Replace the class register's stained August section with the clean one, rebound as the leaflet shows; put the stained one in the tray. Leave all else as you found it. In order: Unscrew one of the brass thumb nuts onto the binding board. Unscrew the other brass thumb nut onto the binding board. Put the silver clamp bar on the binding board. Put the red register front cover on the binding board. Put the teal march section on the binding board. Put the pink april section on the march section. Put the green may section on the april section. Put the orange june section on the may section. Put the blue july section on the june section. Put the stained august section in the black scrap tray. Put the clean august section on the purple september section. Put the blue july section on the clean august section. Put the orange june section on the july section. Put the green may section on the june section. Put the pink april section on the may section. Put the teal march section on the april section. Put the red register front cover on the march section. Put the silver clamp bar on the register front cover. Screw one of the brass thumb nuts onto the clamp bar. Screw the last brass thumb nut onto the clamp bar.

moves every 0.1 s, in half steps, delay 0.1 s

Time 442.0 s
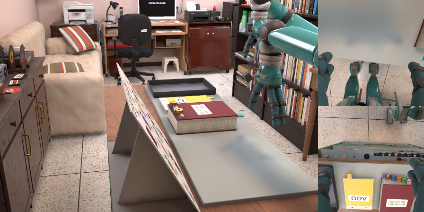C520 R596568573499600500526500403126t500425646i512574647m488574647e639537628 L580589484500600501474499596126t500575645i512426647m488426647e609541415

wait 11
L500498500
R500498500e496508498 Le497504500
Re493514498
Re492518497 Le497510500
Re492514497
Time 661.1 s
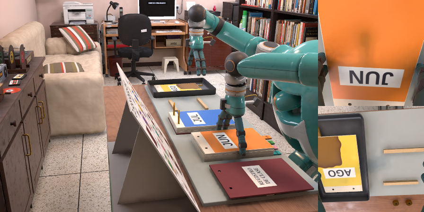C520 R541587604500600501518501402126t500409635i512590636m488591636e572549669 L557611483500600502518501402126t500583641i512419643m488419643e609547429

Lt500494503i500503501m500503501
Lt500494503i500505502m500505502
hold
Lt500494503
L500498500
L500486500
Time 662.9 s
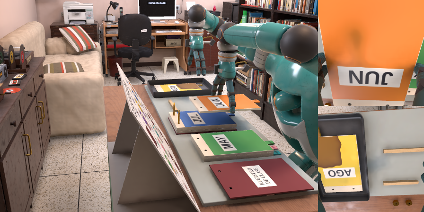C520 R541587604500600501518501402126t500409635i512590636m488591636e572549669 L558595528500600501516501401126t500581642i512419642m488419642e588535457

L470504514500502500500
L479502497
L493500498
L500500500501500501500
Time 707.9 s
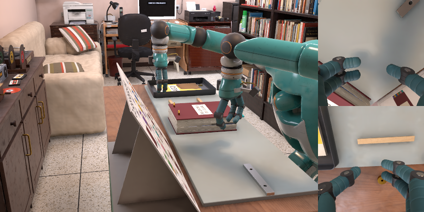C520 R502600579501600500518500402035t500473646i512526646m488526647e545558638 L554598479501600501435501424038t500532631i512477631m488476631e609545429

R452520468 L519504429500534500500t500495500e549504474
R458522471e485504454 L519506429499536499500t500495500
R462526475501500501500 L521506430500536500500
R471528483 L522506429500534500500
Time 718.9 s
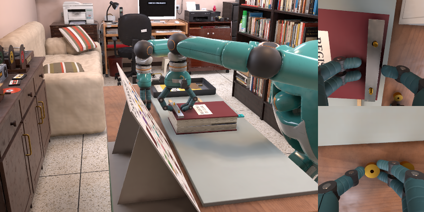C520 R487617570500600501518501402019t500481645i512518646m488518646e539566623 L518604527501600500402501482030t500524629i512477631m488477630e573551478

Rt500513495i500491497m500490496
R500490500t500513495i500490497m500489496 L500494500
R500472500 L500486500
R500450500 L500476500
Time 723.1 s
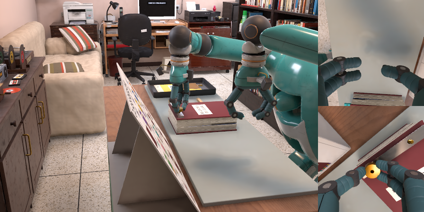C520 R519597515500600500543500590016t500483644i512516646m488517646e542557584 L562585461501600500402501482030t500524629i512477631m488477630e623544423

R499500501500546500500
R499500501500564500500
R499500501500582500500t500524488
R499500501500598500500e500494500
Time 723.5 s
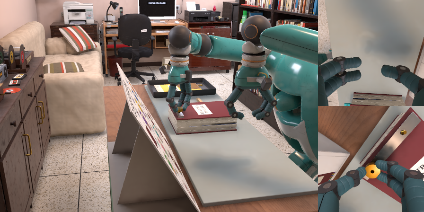C520 R519597515500600500569500572015t500484644i512515645m488516646e542557584 L562585461501600500402501482030t500524629i512477631m488477630e623544423

R499500501501606501500
R497500503500608503500
R497500503499610501500e498492507
R497500503499610501500
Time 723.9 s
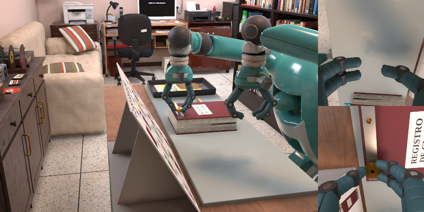C520 R519597516500600501600500504015t500484644i512515645m488516646e542557584 L562585461501600500402501482030t500524629i512477631m488477630e623544423

R497500503501610501500
R498500504501610501500t500523489i500482493
R498500504499610501500
R498500504499610501500e497492506
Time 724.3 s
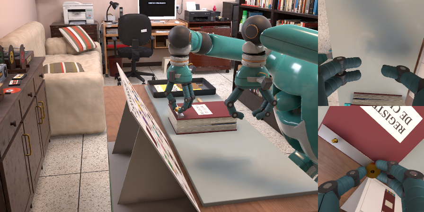C520 R519597516500600501570501429015t500484644i512516645m488516646e542556585 L562585460501600500402501482030t500524629i512477631m488477630e623544423

R500500503501610501500
R499500501501610501500t500522490i500482493m500480492
R499500501500610500500e500494503
R500500503500610500500t500521490i500483493m500482492
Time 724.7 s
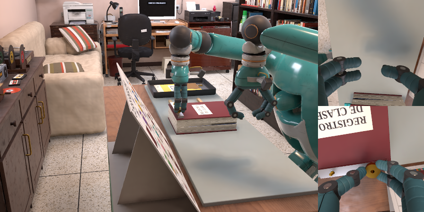C520 R519597516500600500495500400015t500484644i512516646m488516646e542555586 L562585460501600500402501482030t500524629i512477631m488477630e623544423

R500500503501610501500i500484494m500482493
R500500503501610501500t500519491i500485494m500483493e501492501 Le501500501
R499500501500610503500
R500500503499610501500t500518492m500484494
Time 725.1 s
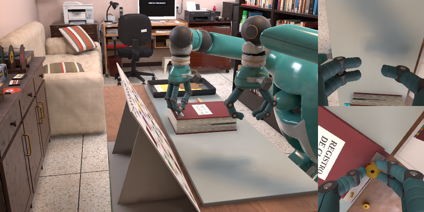C520 R520597516500600500423500436015t500484645i512516646m488516646e542553586 L562585460501600500402501483030t500524629i512477631m488477630e624543423

R499500501500610500500i500486495e503492503
R499500501500610500500
R499500501501610501500
R499500501500610500500e503490500
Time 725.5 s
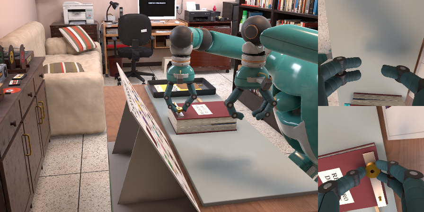C520 R520597516500600500401500513015t500484645i512516646m488516646e543552586 L562585460501600500402501483030t500524629i512477631m488477631e624544423

R499500501500610500500
R499500501500610500500
R499500501500610500500t500517492i500487495m500486494
R499500501500608500500e503490500
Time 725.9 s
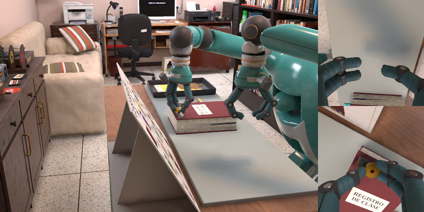C520 R520597515500600500434500575015t500484645i512516646m488516646e543551585 L562585460501600500402501482030t500524629i512477631m488477630e624544423

R499500501500584500500t500517493
R500500500500542500500t500517492
Rt500518492m500485494
R501500501
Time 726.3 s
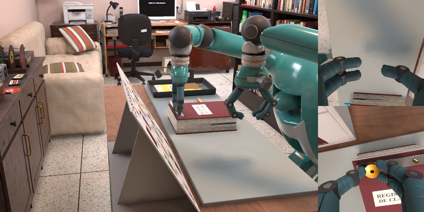C520 R519597515500600500497500600015t500484645i512515646m488516646e544549585 L562585461501600500402501482030t500524629i512477631m488477630e624543423

hold
hold
R501500501500496500500t500509497i500493498m500492498
R501500501500484500500t500499500i500499500m500499500
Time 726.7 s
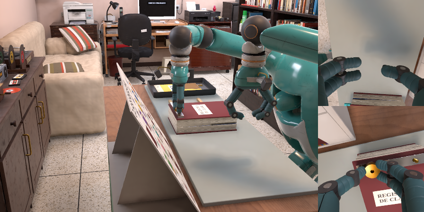C520 R519597515500600500498500600015t500483645i512515646m488516646e544549585 L562585461501600500402501482030t500524629i512477631m488477630e624543423

R501500501500452500500t500499500i500501500m500501500
R503502500501422499500t500498500i500503500m500503500
R503502500501402499500t500497500i500504500m500504500e500504500
R501500501500394500500i500503500m500504500
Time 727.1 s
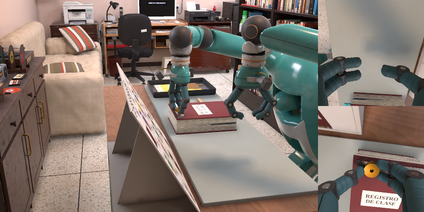C520 R520597515500600501456500590021t500480645i512518646m488518646e543550585 L562585461501600500402501482030t500524629i512477631m488477630e624543423

R501498501500390500500i500502500
R501500501500390500500
R500500500500390500500e499504501
R500500503500390497500t500499500i500501500m500501500
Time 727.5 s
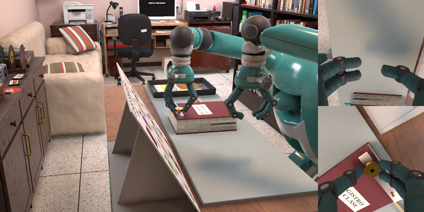C520 R520597516499600500404499529026t500478645i512521646m488521646e543552586 L562585461501600500402501482030t500524629i512477631m488477630e624543423

R500502503501390499500t500498500i500502500
R499502501500390500500m500501500e499506501
R499500501500390500500
R500498503501390499500
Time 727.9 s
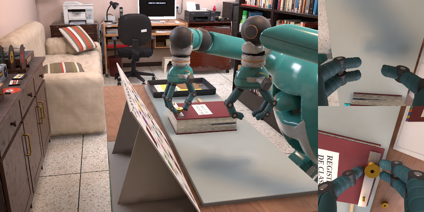C520 R520597516500600500414500449029t500477645i512522646m488522646e542553586 L562585461501600500402501483030t500524629i512477631m488477630e624543423

R499498501501390499500e501500501
R497502500500390497500
R497500500499390499500
R499502501500388500500
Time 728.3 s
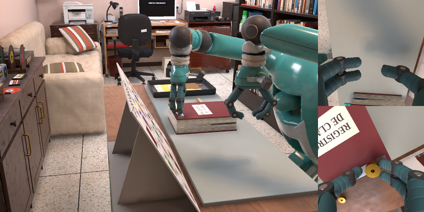C520 R519597516500600500480500402029t500476645i512523646m488522646e542554586 L562585461501600500402501482030t500524629i512477631m488477630e624543423

R497500500500388500500
R499500499501390499500e500500494
R499500499500390500500
R499500499500390500500
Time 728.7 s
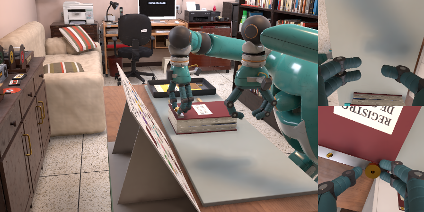C520 R519597516500600500551500414029t500476645i512523646m488522646e542556586 L562585461501600500402501482030t500524629i512477631m488477630e624543423

R499500499501390499500
R499500499501390499500e502498496
R500500497500390500500
R500500497499390499500
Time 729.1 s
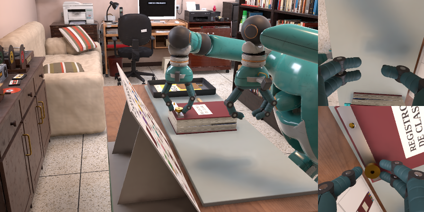C520 R519597516500600501600500490029t500476645i512523646m488522646e542556585 L562585461501600500402501482030t500524629i512477631m488477630e624543423

R500502497499390499500
R501500499500390500500e500498500
R501500499500390500500
R501498499500398500500
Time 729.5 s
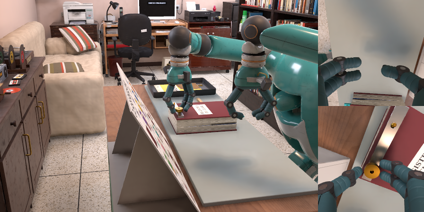C520 R519597516500600500574500567029t500476645i512523646m488522646e542557584 L562585461501600500402501482030t500524629i512477631m488477630e624543423

R501500499500436500500
R500500500500476500500
hold
R500500500
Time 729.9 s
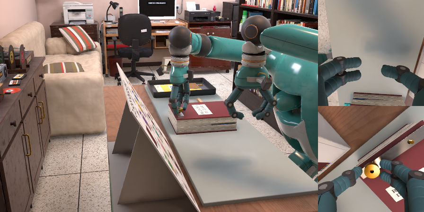C520 R519597515500600500542500591029t500476645i512523646m488522646e542558584 L562585461501600500402501482030t500524629i512477631m488477630e624543423

Rt500504500i500496500m500496500
Rt500505500
R499500501500502500500t500505500i500496500m500495500
R499500501500512500500t500504500i500495500m500496500
R499500501500526500500t500509497i500493498m500493498
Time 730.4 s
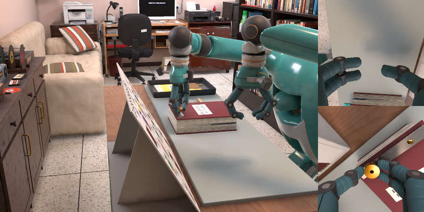C520 R519597515500600500544500590021t500481646i512519646m488519647e542558584 L562585461501600500402501482030t500524629i512477631m488477631e624543423

R497500500500548500500t500520491i500486495m500484494
R499500501500570500500t500522489i500485494m500482493e500494500
R499500501501590501500t500518491i500487495m500485494
R497498503501604501500t500518492i500487495m500484494
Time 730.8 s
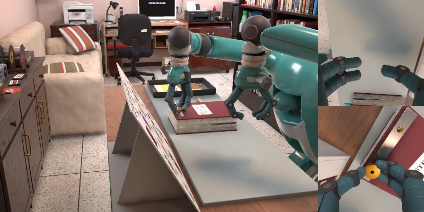C520 R519597516500600500577500564015t500484644i512515646m488517646e542557584 L562585460501600500402501482030t500524629i512477631m488477630e624543423

R498498504499610501500t500517493m500485495e498494504
R498500504499610501500t500518492m500484494 Le500500500
R500500503500610500500t500520491i500485494m500483493
R500498503501610501500t500521490i500484494m500481493e501494504
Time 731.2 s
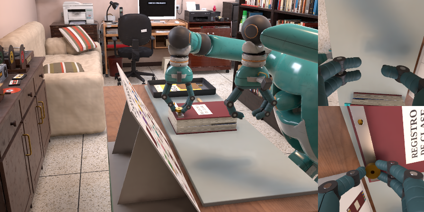C520 R519597516500600500599500487015t500484645i512515646m488517646e542557585 L562585461501600500402501482030t500524629i512477631m488477630e624543423

R500498503501610501500
R500500503499612501500m500482493
R500500503499612501500t500519491i500485494e497494506
R500498503501610501500
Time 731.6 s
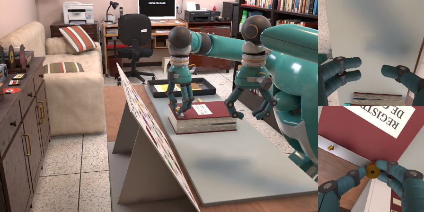C520 R519597516500600500557500418015t500484645i512516646m488517646e542556586 L562585461501600500402501482030t500524629i512477631m488477631e624543423

R499498501501610501500t500518492i500486495m500484494
R499500501500610500500e500494503
R499500501499610501500t500517492i500487495
R499500501501612501500
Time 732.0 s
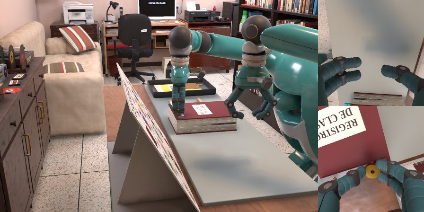C520 R520597516500600500478500402015t500484645i512516646m488517646e542555586 L562584461500600500402500482030t500524629i512477631m488477630e624543423

R500500500501612501500t500517493m500485494e503492500 Le500502500
R499500501500610500500
R499498501499610501500
R499500501501612501500e504488502
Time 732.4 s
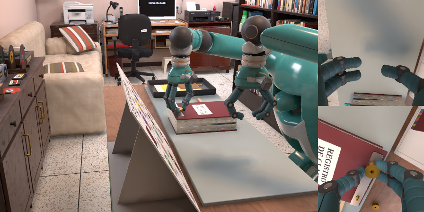C520 R520597516500600500413500451015t500484645i512515646m488517646e542554586 L562585460501600500402501483030t500524629i512477631m488477630e624543423

R499500501501612501500t500516493i500488496m500486495
R499498501500610500500
R499500501500610500500i500489496m500487495
R497500500500610500500
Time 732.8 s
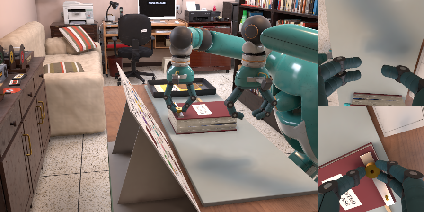C520 R520597516500600500405500532015t500483645i512515646m488516646e543552586 L562585460501600500402501482030t500524629i512477631m488477630e624543423

R497500500500612500500t500515493e504488502
R499500501501612501500
R499500501501610501500
R497500500499602501500
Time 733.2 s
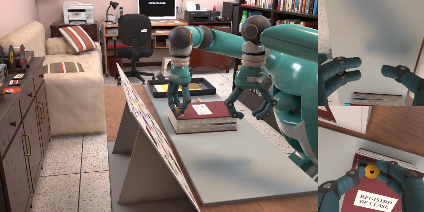C520 R519598515500600500451500587016t500483645i512515646m488516646e543550585 L562585461500600500402501482030t500524629i512477631m488477630e624543423

R499498501499564501500t500517493i500489496m500486495
R499498501500522500500t500515494i500491497m500488496
Rt500517493i500489496m500487495
hold
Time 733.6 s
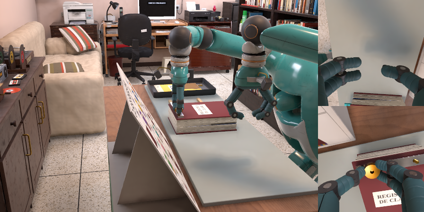C520 R519598515500600500498500600016t500483645i512515646m488517646e543550585 L562585461501600500402501482030t500524629i512477631m488477630e624543423

Rt500513495i500491497m500489496
R500500500500496500500t500505498i500497499m500496499
R500500500500486500500t500499500i500501500m500501500
R501500501500454500500t500498500i500502500m500502500
R501500501500420500500t500497500i500503500m500503500e499502501
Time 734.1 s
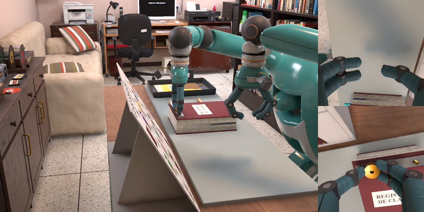C520 R519598515500600500495500600017t500482645i512515646m488517647e543550585 L562585461501600500402501482030t500524629i512477631m488477631e624543423

R501500501501402499500t500496500i500504500m500504500
R503500500501394499500
R503500500500390500500e499502501
R501500501500390500500i500502500
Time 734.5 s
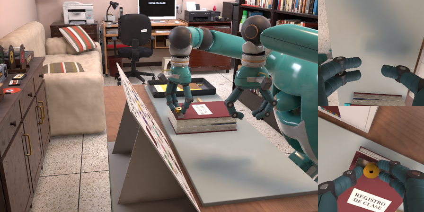C520 R519597516500600501431500573026t500477645i512520646m488521647e543552585 L562585461501600500402501483030t500524629i512477631m488477630e624543423

R501500504500390500500t500499500i500502500m500501500
R501502501500390497500
R499500501500390497500i500502500e500504503
R499500501500390500500
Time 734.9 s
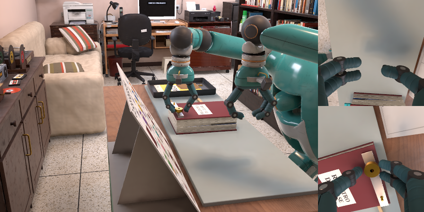C520 R520597516499600500400499508028t500477645i512522646m488522647e542553586 L562585461501600500402501482030t500524629i512477631m488477630e624543423

R500498503500390500500
R500502503501390499500
R499502501501388499500e501504501
R497500500500388500500
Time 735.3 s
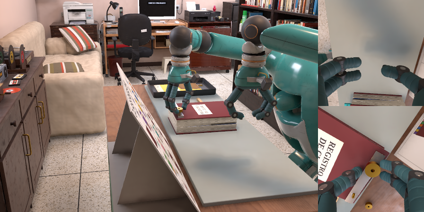C520 R520597517500600501434500425030t500476645i512523646m488523647e542554586 L562585461501600500402501482030t500524629i512477631m488477630e624543423

R497498500500390500500
R499500501501390499500
R497500500501390499500e500502497
R499500499499390499500
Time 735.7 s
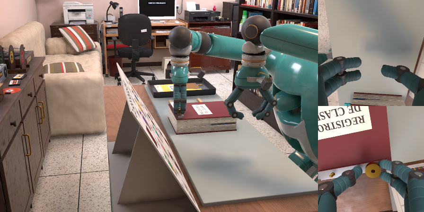C520 R519597517500600501512501401030t500476645i512523646m488523647e542556586 L562585461501600500402501482030t500524629i512477631m488477630e624543423

R499500499499390499500
R499500499500390500500e500498497
R499500499501390499500
R499500499500390500500
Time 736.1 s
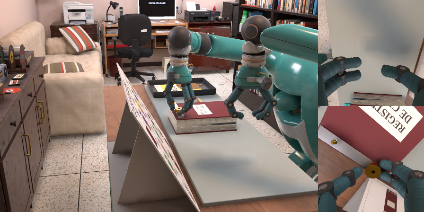C520 R519598516500600500582500442030t500476645i512523646m488523647e542556586 L562585461501600500402501482030t500524629i512477631m488477630e624543423

R500502497500390500500
R500500497500390500500
R500500497500390500500e500500497
R501500499501390499500
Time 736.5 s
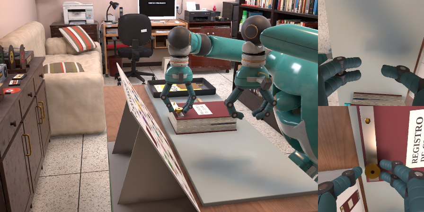C520 R519597516500600500599500511030t500476645i512523646m488523647e542557585 L562585461501600500402501482030t500524629i512477631m488477630e624543423

R501498499501390499500
R501500499500396500500
R501502499500436500500e500498500
R500500500500478500500
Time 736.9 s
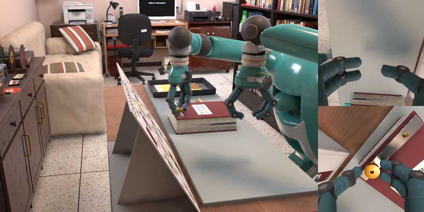C520 R519597516500600501552500586030t500476645i512523646m488523647e542558584 L562585461501600500402501482030t500524629i512477631m488477630e624543423

hold
hold
Rt500504500i500497500m500496500
Rt500505500i500496500m500495500
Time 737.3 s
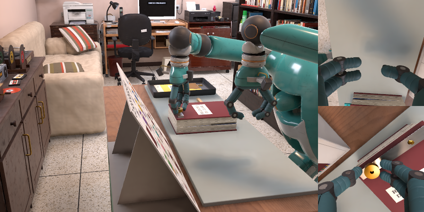C520 R519598516500600501543500590030t500476645i512523646m488523647e542557584 L562585461501600500402501482030t500524629i512477631m488477630e624543423

Rt500505500m500495500
Rt500504500i500496500m500496500
Rt500501500i500496500m500499500
Rt500507498i500496499m500494498
